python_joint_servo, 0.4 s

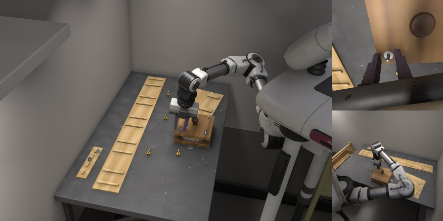R joints 41 103 -70 128 107 -93 141, 571 172 74, 10 7 -99, -76 -64 -12, 26. Torso joints 517. Base. Camera -222 960 987, 60 -53 -60, -66 -75 1
arm.servo_j([0.708, 1.801, -1.229, 2.242, 1.867, -1.615, 2.455])
arm.gripper.move(0.026)
torso.move(0.517)
base.move(0.000, 0.000, 0.000)

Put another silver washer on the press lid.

arm.servo_j([0.705, 1.811, -1.206, 2.227, 1.888, -1.630, 2.446])
arm.gripper.move(0.032)
